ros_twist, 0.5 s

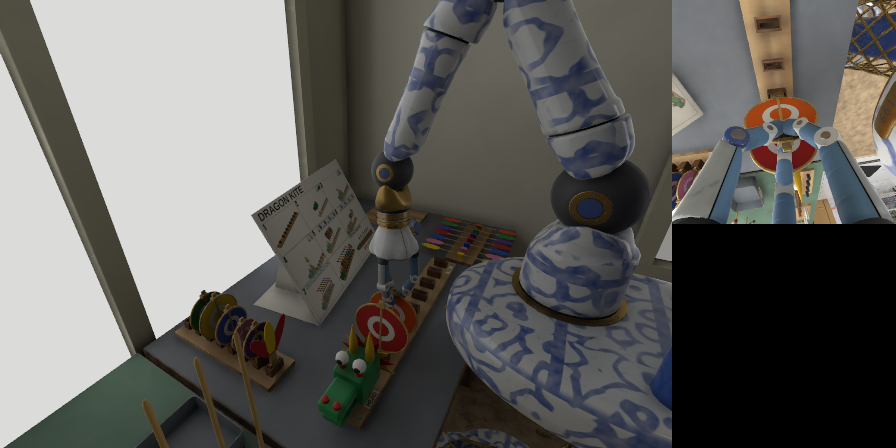R 334 58 137, -11 12 -99, -81 56 16, 1, tips 0 -8 146, 6 2 146, -9 6 148. Base. Camera 114 580 592, 50 -73 -46, -84 -54 -4

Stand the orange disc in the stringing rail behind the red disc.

twist: {linear: {x: 0.001, y: 0.000, z: -0.003}, angular: {x: 0.00, y: 0.00, z: 0.00}}
gripper: {position: 0.006}
thumb: {thumb_x: 0.000, thumb_y: -0.022, thumb_z: 0.009}
index: {index_x: 0.029, index_y: 0.011, index_z: 0.013}
middle: {middle_x: -0.030, middle_y: 0.018, middle_z: 0.016}
cmd_vel: {linear: {x: 0.000, y: 0.000}, angular: {z: 0.000}}
